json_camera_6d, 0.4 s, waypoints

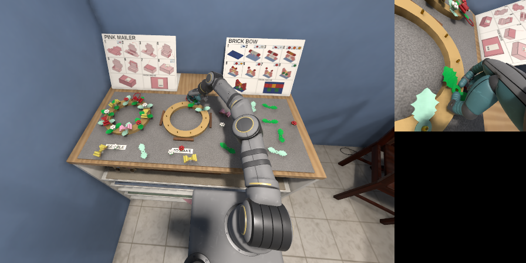R -20 -158 876, 0 58 81, -88 -38 28, 6, tips 15 26 91, 15 51 91, 5 37 56. Base. Camera 1502, 0 -58 -81
{"arm": {"position": [-0.020, -0.158, 0.876], "rotation": [-0.473, 0.719, -0.510, -0.881, -0.384, 0.276], "gripper": 0.006, "thumb": [0.015, 0.026, 0.091], "index": [0.015, 0.051, 0.091], "middle": [0.005, 0.037, 0.056]}, "base": [0.000, 0.000, 0.000]}

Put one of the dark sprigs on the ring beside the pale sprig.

{"arm": {"position": [-0.020, -0.156, 0.880], "rotation": [-0.474, 0.718, -0.509, -0.881, -0.385, 0.276], "gripper": 0.002, "thumb": [0.015, 0.028, 0.090], "index": [0.015, 0.048, 0.090], "middle": [0.005, 0.037, 0.056]}, "base": [0.000, 0.000, 0.000]}
